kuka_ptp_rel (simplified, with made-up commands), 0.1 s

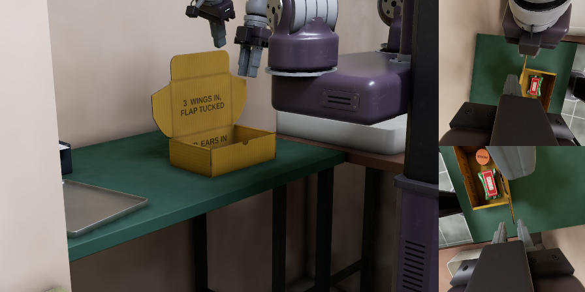R joints 4 41 7 88 19 46 -106, 520 -169 208, 0 24 -97, 100 -3 0, 26. L joints -24 38 2 84 25 37 -88, 541 -85 297, 21 -38 -90, -97 1 -24, 0. Torso joints 776. Base. Camera -617 1068 443, 69 -68 -26, -71 -71 -1

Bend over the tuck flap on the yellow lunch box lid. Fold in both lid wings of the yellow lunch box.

R: PTP_REL {A1 -0.16, A2 0.58, A3 0.38, A4 -0.17, A5 0.28, A6 -0.68, A7 -0.25}
L: PTP_REL {A1 -0.05, A2 0.10, A3 0.45, A4 0.35, A5 0.52, A6 -0.85, A7 -0.62}
